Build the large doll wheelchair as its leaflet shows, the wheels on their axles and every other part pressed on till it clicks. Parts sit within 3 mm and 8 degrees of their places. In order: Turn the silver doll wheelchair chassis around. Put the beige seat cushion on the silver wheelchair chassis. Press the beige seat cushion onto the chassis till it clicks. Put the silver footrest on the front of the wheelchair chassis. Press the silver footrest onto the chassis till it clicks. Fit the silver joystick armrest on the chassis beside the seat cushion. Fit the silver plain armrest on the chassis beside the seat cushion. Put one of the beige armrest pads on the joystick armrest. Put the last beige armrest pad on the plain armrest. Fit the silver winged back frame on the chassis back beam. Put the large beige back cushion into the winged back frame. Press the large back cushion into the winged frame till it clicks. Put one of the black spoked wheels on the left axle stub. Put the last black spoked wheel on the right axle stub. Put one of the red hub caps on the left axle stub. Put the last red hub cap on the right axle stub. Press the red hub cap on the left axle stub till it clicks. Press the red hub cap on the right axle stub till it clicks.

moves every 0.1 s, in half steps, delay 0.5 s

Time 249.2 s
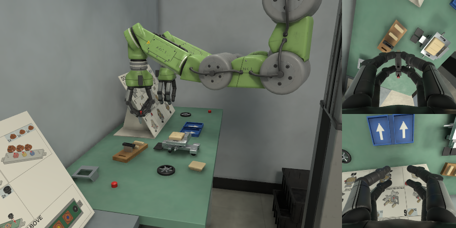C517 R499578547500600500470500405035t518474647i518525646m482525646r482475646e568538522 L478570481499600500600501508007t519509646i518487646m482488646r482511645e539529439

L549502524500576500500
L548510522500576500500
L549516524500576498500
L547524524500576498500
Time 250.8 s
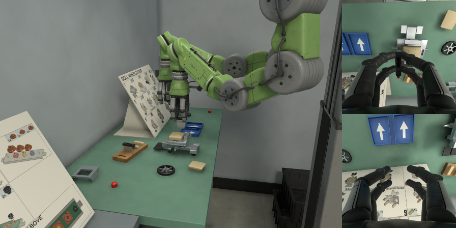C517 R499578548500600500470500405035t518474647i518525646m482525646r482475646e568538522 L511585499500600499472500404007t519509646i518487646m482488646r482511645e554548441

hold
hold
Le509456488
Le509456488
R501498496 Le509456488
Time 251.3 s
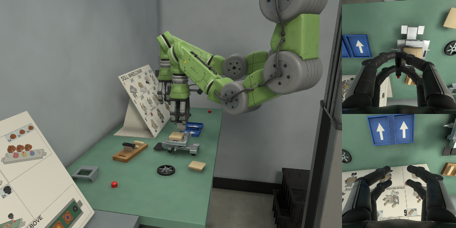C517 R499578548500600500470500405035t518474647i518525646m482525646r482475646e568538522 L512587499500600500471500404007t518509646i518487646m482488646r482511645e554549440

Le509456488
Le509456488
Le509456488
Le509456488
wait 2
L502500500
L501504498500504502500
L501508496500506502500
L501510494502506500500
L501510496
L501510498e500500498
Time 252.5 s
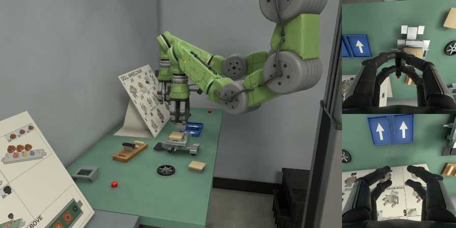C517 R499578547500600500470500405035t518474647i518525646m482525646r482475646e568538521 L511587499500600500471500404007t518509646i518487646m482488646r482511645e554549440

L502510500e500498498
L502510500t500466476r500455464e500500498
L501512498e500504498
L501510498e500502498
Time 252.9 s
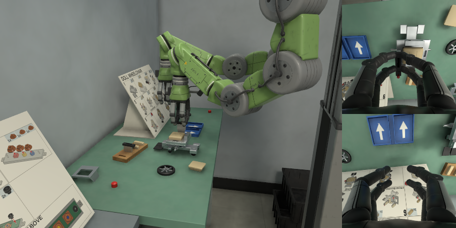C517 R499578547500600500470500405035t518474647i518525646m482525646r482475646e568538521 L511588499500600500468500405007t518509646i518487646m482488646r482511645e555551440

L501510498e500502498
L501512498e500504498
L501518498e500506498
L501522496e501508498
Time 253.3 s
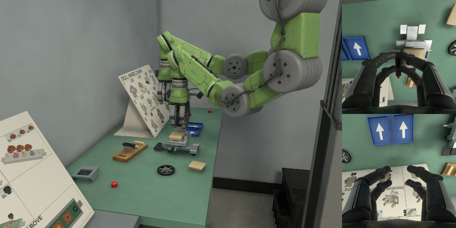C517 R499578547500600500470500405035t518474647i518525646m482525646r482475646e568537521 L511591499500600500467501405007t518509646i518487646m482488646r482511645e555551439

L501522494498500500500
L500500498500500500500t500466476i500548463m500548462r500454463
hold
hold
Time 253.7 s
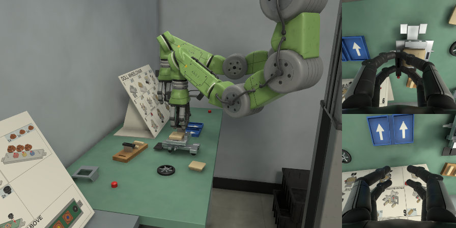C517 R499578547500600500470500405035t518474647i518525646m482525646r482475646e568537521 L511592499500600501467501405007t518509646i518487646m482488646r482511645e555551439

hold
hold
hold
L501498498
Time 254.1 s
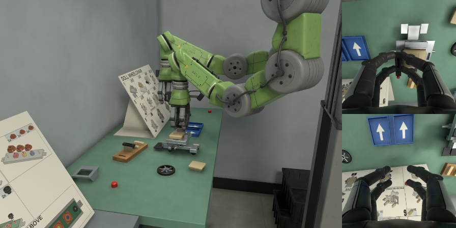C517 R499578547500600500470500405035t518474647i518525646m482525646r482475646e568538522 L511592500500600501467501406007t518509645i518487646m482488646r482510645e555551439

hold
hold
hold
Rt500503499i500498500m500498500r500502500 Lt500473483i500540474m500539474r500462474
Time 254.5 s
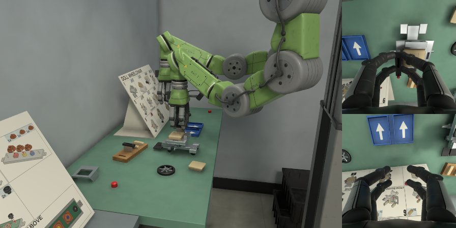C517 R499578547500600500470500405035t518474647i518525646m482525646r482475646e568538521 L511592500500600502467501406007t519509645i518487646m482488646r482510645e555551439

Rt500506499i500496500m500496500r500504500 Lt500490496i500515494m500515494r500485494
Rt500505500i500496500m500496500 Lt500501500i500500501m500500501r500500501
Ri500496500m500496500r500504500 L502500500t500501500i500499500m500499500r500501500
Rt500502499i500495499m500495499r500505499 Lt500501499i500499499m500499499r500501499
Rt500511496i500484495m500484495r500516495 Lt500501499i500498499m500499499r500501499
Rt500501500i500499500m500499500r500501500 Lt500505500i500495500m500495500r500504500
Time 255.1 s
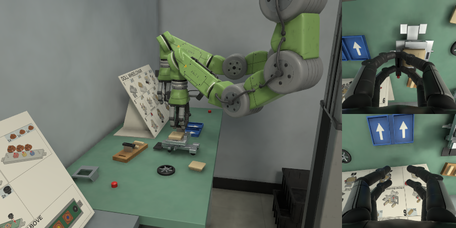C517 R499578547500600500470500405033t518476646i518525646m482524646r482475646e568538521 L511592500500600501467501406007t519509646i518487646m482488646r482511645e555551439

Rt500506499i500492498m500492498r500508498 Lt500507500i500494500m500494500r500506500
Rt500494503i500507503m500508503r500493503 Lt500506501i500497501m500496501r500506501
Rt500496501 Lr500503500
Li500501500
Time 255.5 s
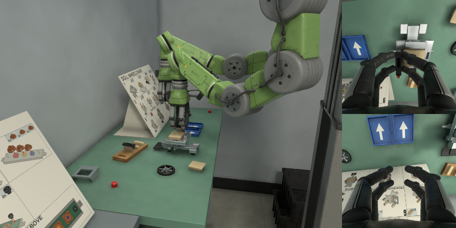C517 R499578547500600500470500405018t518483645i518517645m482517645r482483645e568538521 L511592500500600501467501406013t519513646i518484646m482485646r482514646e555551439

L501500498i500501500
Rm500501500 L501502498
hold
R499498494 L501498498
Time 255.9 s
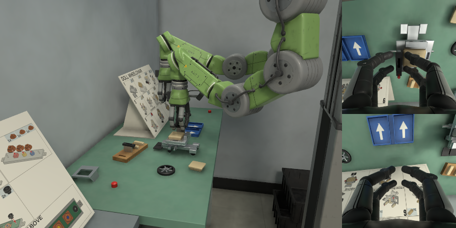C517 R499578547500600500470500405018t518482646i518516646m482517646r482484646e568538521 L511592500500600501467501406024t519519646i518479647m482480647r482519646e555551439

R490496474500502500500 L501488498
R476494448 L501478498
R461496419500504500500 L501464496
R449500397500506500500 L500452490
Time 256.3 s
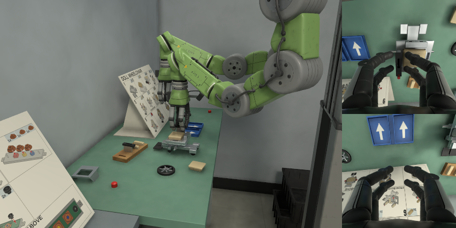C517 R499578547500600500470500405022t518481646i518519647m482520647r482481646e568538521 L511592500500600501467501406024t519520647i518480647m482480647r482519646e555551439

R443506386500508500500 L493438469501500504500
R442510382499508502500 L485432446501500506500
R442516382499506502500 L479438417500500508500
R444520384499506502500 L474454397500500510500
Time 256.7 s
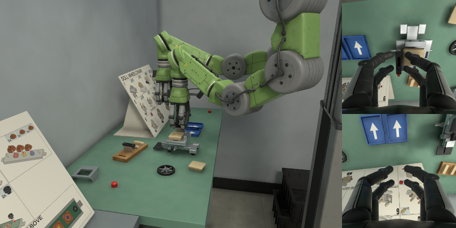C517 R495578541500600500468501405022t518481646i518519647m482519647r482481646e566537520 L511589500500600501467501406023t519520647i518480647m482480647r482519646e555550439

R442524384499506502500 L469480386499500513500
R443528386499506502500 L467506384499500513500e543498437
R446534393499506502500e471488472 L471536394499500513500e551498439
R451536403499506504500e457476455 L475552411499500513500e533498466
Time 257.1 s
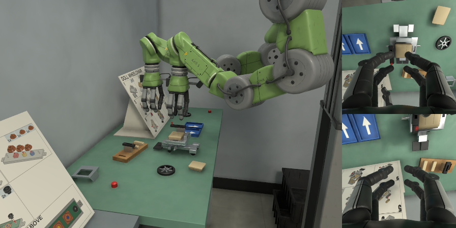C517 R483580517501600500464501407022t518481646i518519647m482520647r482481646e558538512 L509577492497600503467501406023t519520647i518480647m482480647r482519646e556544436

R464532424499506502500 L486552438
R474520449 L491538461499500506500
R488512476 L497522480
hold
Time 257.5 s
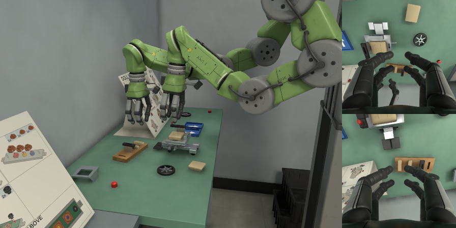C517 R471585494501600500460501408022t518481646i518519647m482520647r482481646e547536503 L502574469488599503467499406023t519520647i518480647m482480647r482519646e562544424

hold
hold
hold
hold
